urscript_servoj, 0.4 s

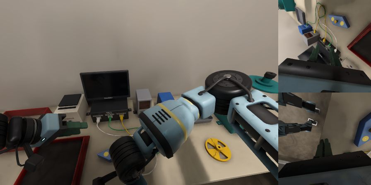R joints 109 8 -110 122 -97 73 -5, 264 5 61, -4 -1 -100, 86 50 -4, 3. L joints 127 72 -115 140 -112 38 -89, 406 173 211, 47 -56 -68, -2 76 -65, 34. Torso joints 475. Base. Camera 151 -9 558, 78 -8 -62, -10 -99 0
servoj([1.8965, 0.1354, -1.9131, 2.1296, -1.6942, 1.2669, -0.0958]) # right
rq_move(247) # right
servoj([2.2175, 1.2505, -2.0038, 2.4498, -1.9467, 0.6568, -1.5603]) # left
rq_move(177) # left
set_torso([0.475])
set_base([0.000, 0.000, 0.0000])

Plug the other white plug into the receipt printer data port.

servoj([1.9104, 0.1978, -1.8035, 1.9540, -1.4142, 1.3384, 0.0012]) # right
rq_move(254) # right
set_base([0.000, 0.000, -0.0003])
